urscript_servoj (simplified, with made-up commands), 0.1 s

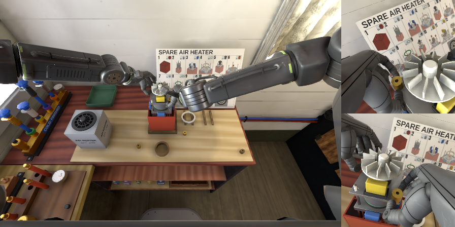R joints 107 26 -124 118 39 -53 139, 510 4 1004, 9 46 -88, 98 -19 0, 12, tips 19 22 91, 14 56 91, 5 38 53, -9 36 47, -19 35 43. L joints 108 36 -130 97 87 -17 61, 576 70 1005, -12 -45 -88, -97 25 1, 12, tips 9 -23 89, 16 -56 93, 6 -38 53, -9 -35 48, -18 -35 43. Torso joints 769. Base. Head 0 53. Camera 129 0 1432, 60 0 -80, 0 -100 0
right: servoj([1.8718, 0.4476, -2.1562, 2.0508, 0.6739, -0.9197, 2.4174])
right: rq_move(218)
right: set_thumb([0.019, 0.022, 0.091])
right: set_index([0.014, 0.056, 0.091])
right: set_middle([0.005, 0.038, 0.053])
right: set_ring([-0.009, 0.036, 0.047])
right: set_little([-0.019, 0.035, 0.043])
left: servoj([1.8917, 0.6240, -2.2616, 1.6955, 1.5239, -0.2887, 1.0625])
left: rq_move(219)
left: set_thumb([0.009, -0.023, 0.089])
left: set_index([0.016, -0.056, 0.093])
left: set_middle([0.006, -0.038, 0.053])
left: set_ring([-0.009, -0.035, 0.048])
left: set_little([-0.018, -0.035, 0.043])
set_torso([0.769])
set_base([0.000, 0.000, 0.0000])
set_head([-0.0006, 0.9185])

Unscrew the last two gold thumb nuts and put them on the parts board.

right: servoj([1.8404, 0.3481, -2.0977, 2.0397, 0.7566, -1.2099, 2.6433])
right: rq_move(212)
right: set_thumb([0.015, 0.022, 0.091])
right: set_index([0.014, 0.057, 0.092])
right: set_middle([0.005, 0.037, 0.058])
right: set_ring([-0.008, 0.034, 0.051])
right: set_little([-0.018, 0.033, 0.047])
left: servoj([1.6014, 0.6813, -1.8455, 1.4889, 2.0444, -0.6088, 0.1116])
left: rq_move(215)
left: set_thumb([0.012, -0.022, 0.090])
left: set_index([0.015, -0.059, 0.092])
left: set_middle([0.006, -0.036, 0.060])
left: set_ring([-0.009, -0.034, 0.052])
left: set_little([-0.018, -0.034, 0.047])
set_base([0.000, 0.000, -0.0001])
